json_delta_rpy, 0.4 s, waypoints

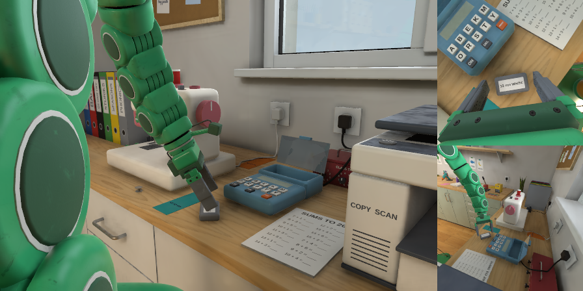R 162 559 48, 46 0 -89, 2 -100 1, 94. Camera 196 -132 335, -2 97 -24, 100 1 -2

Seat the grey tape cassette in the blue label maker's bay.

{"arm": {"position": {"x": 0.8, "y": -1.4, "z": -24.0}, "rotation": {"roll": -0.1, "pitch": 0.0, "yaw": 0.6}}}
